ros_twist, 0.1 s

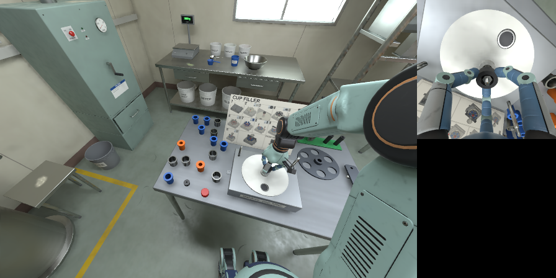R 402 -40 127, -3 -1 -100, 15 99 -1, 32, tips 0 -23 145, 22 12 146, -21 12 145. Base. Camera 52 216 706, 66 5 -75, 7 -100 0

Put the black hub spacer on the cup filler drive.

twist: {linear: {x: 0.000, y: 0.000, z: -0.061}, angular: {x: 0.00, y: 0.00, z: 0.00}}
gripper: {position: 0.017}
thumb: {thumb_x: 0.000, thumb_y: 0.000, thumb_z: 0.000}
index: {index_x: 0.000, index_y: 0.000, index_z: 0.000}
middle: {middle_x: 0.000, middle_y: 0.000, middle_z: 0.000}
cmd_vel: {linear: {x: 0.000, y: 0.000}, angular: {z: 0.00}}
